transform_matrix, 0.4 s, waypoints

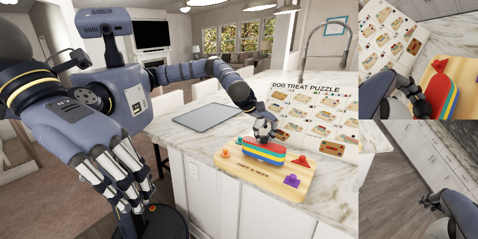R 366 -440 1233, 0 0 -100, 100 0 0, 96, tips 15 -12 123, 21 106 124, 4 106 125, -13 107 122, -28 104 102. L 618 57 1050, 0 0 -100, -87 -50 0, 25, tips 16 -27 124, 23 -67 125, 6 -67 125, -9 -40 60, -21 -40 55. Base. Camera 540 -584 1409, -35 85 -40, 94 34 -9
right matrix: -0.001 1.000 0.000 0.366 1.000 0.001 0.002 -0.440 0.002 0.000 -1.000 1.233; gripper: 0.096; thumb: 0.015 -0.012 0.123; index: 0.021 0.106 0.124; middle: 0.004 0.106 0.125; ring: -0.013 0.107 0.122; little: -0.028 0.104 0.102
left matrix: 0.496 -0.868 -0.004 0.618 -0.868 -0.496 0.003 0.057 -0.005 0.002 -1.000 1.050; gripper: 0.025; thumb: 0.016 -0.027 0.124; index: 0.023 -0.067 0.125; middle: 0.006 -0.067 0.125; ring: -0.009 -0.040 0.060; little: -0.021 -0.040 0.055
base: 0.000 0.000 0.000

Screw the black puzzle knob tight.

right matrix: 0.000 1.000 0.000 0.366 1.000 0.000 0.001 -0.440 0.001 0.000 -1.000 1.233
left matrix: -0.301 -0.954 0.002 0.618 -0.954 0.301 -0.002 0.058 0.002 -0.002 -1.000 1.050; gripper: 0.011; thumb: 0.017 -0.042 0.120; index: 0.023 -0.060 0.123; middle: 0.006 -0.060 0.123; ring: -0.010 -0.040 0.058; little: -0.021 -0.040 0.053
base: 0.000 0.000 0.001
